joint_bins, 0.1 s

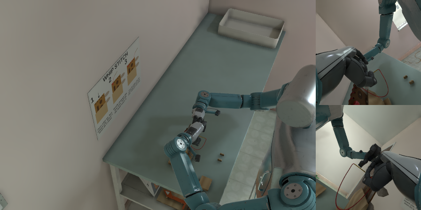R joints 28 33 -22 91 130 -67 -81, 452 -101 170, 3 85 -53, 6 53 85, 0, tips 18 39 106, 19 51 108, 7 45 63. L joints 62 13 -54 85 106 -67 -52, 419 -92 194, -23 -47 -85, 20 83 -52, 16, tips 17 -25 106, 17 -68 107, 7 -44 74. Torso joints 282. Base. Camera 351 828 1339, 19 -66 -72, -96 -27 0

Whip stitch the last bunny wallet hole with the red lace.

128 128 128 128 128 128 128 1 128 128 128 128 128 128 128 128 128 120 127 133 125 133 129 116 25 128 128 128 128 128 128 128 128 128 128 128 128 128
